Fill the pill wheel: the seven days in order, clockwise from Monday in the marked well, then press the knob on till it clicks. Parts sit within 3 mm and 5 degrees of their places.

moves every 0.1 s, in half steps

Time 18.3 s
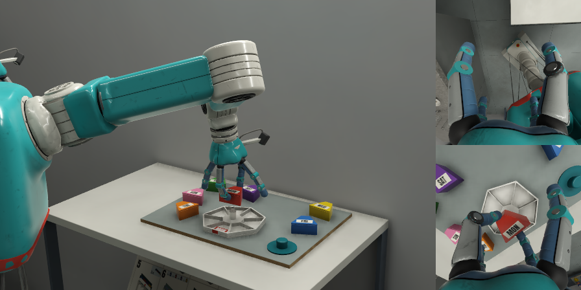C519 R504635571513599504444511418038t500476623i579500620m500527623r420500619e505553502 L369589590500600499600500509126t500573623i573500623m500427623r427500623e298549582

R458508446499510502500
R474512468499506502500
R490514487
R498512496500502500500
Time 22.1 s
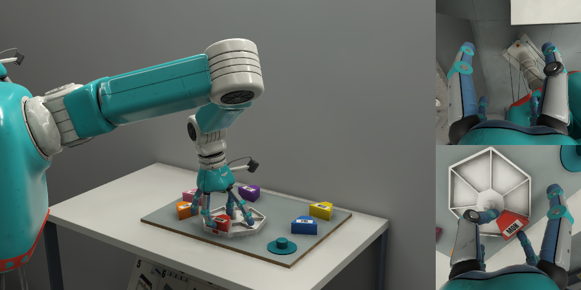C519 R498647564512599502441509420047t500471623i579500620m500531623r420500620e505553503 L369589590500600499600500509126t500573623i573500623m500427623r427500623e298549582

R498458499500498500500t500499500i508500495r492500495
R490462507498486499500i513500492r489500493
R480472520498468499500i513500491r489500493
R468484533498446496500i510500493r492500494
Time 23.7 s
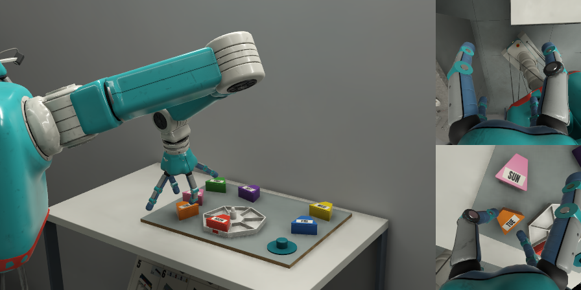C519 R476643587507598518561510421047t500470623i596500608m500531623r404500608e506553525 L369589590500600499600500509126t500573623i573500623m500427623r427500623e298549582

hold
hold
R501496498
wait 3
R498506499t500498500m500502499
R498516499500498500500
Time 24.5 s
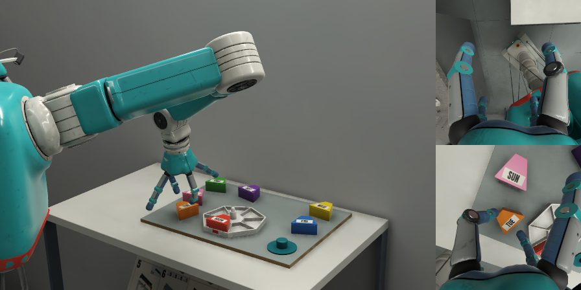C519 R476643587507598518560510421047t500470623i596500608m500531623r404500608e506553525 L369589590500600499600500509126t500573623i573500623m500427623r427500623e298549582

R498524499m500501500
R498526499
R498518499
R500510497
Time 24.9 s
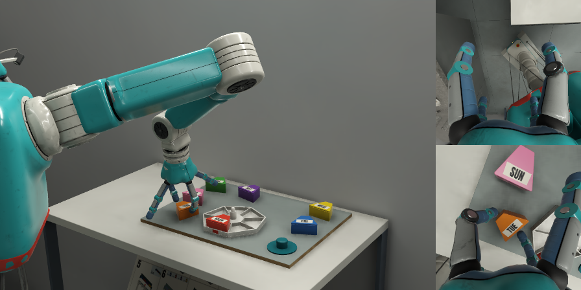C519 R476649587507598518561510421051t500468623i596500608m500532623r404500608e506554528 L369589590500600499600500509126t500573623i573500623m500427623r427500623e298549582

R501504498
hold
hold
hold
Rt500508500m500491500
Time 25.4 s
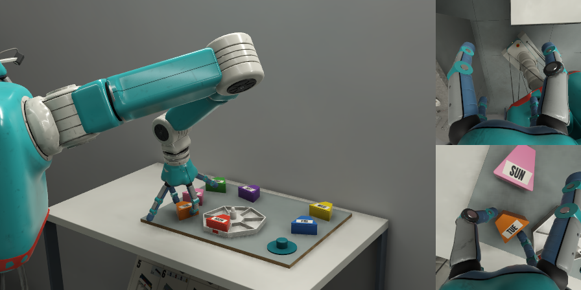C519 R476650587507598518561510422050t500468623i596500608m500532623r404500608e506554529 L369589590500600499600500509126t500573623i573500623m500427623r427500623e298549582

Rt500502500m500497499
Rt500505498i496500503m500491497r504500503
Rt500505500i500500501m500495500r499500500
Rt500504501m500497501r499500499
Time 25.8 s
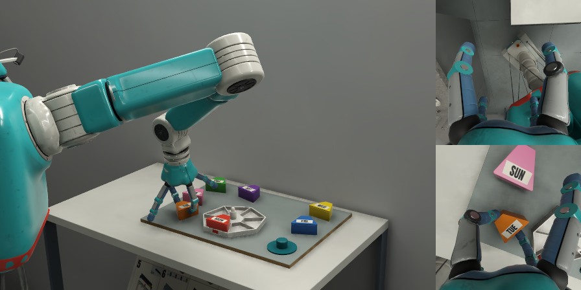C519 R476650587507598518561510422039t500473623i595500609m500526623r405500610e506554529 L369589590500600499600500509126t500573623i573500623m500427623r427500623e298549582

Rt500501500m500498500r499500499
Rt500503498i496500503m500493497r504500503
Ri495500504r505500504
Rt500507498i495500504m500491497r505500504
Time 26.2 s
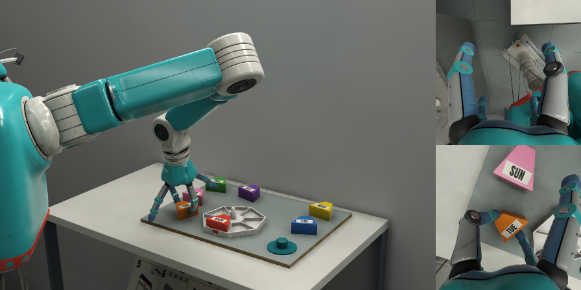C519 R476650587507598518561510422039t500473623i592500612m500525622r408500612e506554529 L369589590500600499600500509126t500573623i573500623m500427623r427500623e298549582

R498496499i495500504r505500504
R498488499i495500504r505500504
R500476497i494500504r506500504
R500460497i494500504r506500504
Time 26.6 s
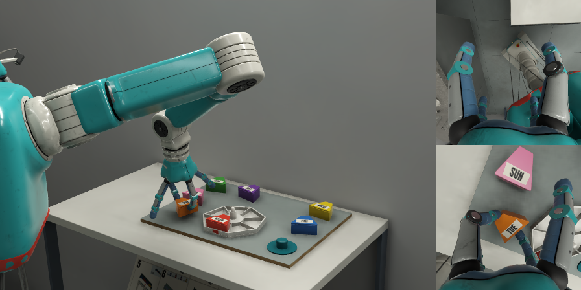C519 R476647587507598518561510422038t500474623i586500616m500525623r414500616e506554527 L369589590500600499600500509126t500573623i573500623m500427623r427500623e298549582

R500446497i494500504r506500503
R502444497500508500500i494500503r506500503
R506454495500524500500
R513468490500546500500
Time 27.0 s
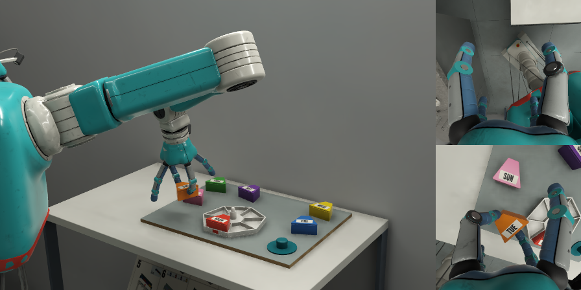C519 R477636586509598517551510414038t500474623i580500620m500525623r420500619e506552521 L369589590500600499600500509126t500573623i573500623m500427623r427500623e298549582

R517484483500568500500
R524496478500588500500
R528500476500602500500
R531498475500608500500
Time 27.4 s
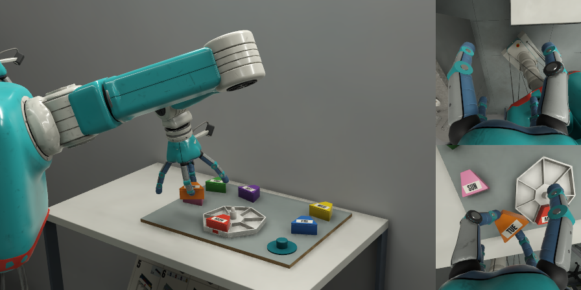C519 R482636581518598508485511402038t500474623i579500620m500525623r420500619e506552520 L369589590500600499600500509126t500573623i573500623m500427623r427500623e298549582

R529496474500608500500e502506497
R529498474500610500500
R531498475500610500500
R531498475498604499500
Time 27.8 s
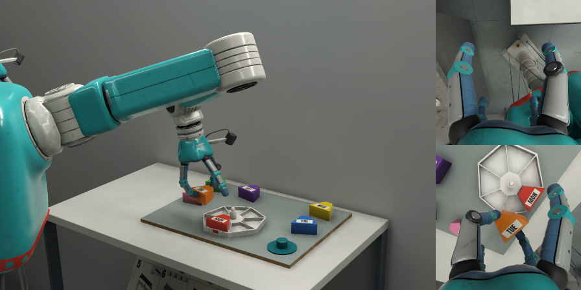C519 R489636576518598492417510444038t500474623i579500620m500525623r420500619e506552519 L369589590500600499600500509126t500573623i573500623m500427623r427500623e298549582

R527496477498596499500
R520500483500578500500
R515506486500556500500
R509512492500534500500
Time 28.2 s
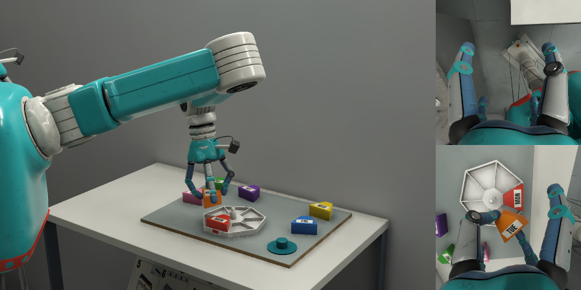C519 R493637572511598484401510494038t500474623i579500620m500525623r420500619e506552518 L369589590500600499600500509126t500573623i573500623m500427623r427500623e298549582

R504514495
R501510498
R500504500500500500500
hold
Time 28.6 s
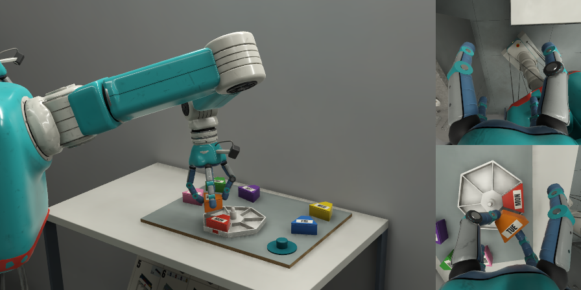C519 R494639572511598483401510497038t500474623i579500620m500525623r420500619e506552519 L369589590500600499600500509126t500573623i573500623m500427623r427500623e298549582

R500498497
hold
R500500500
R500508500500500503500
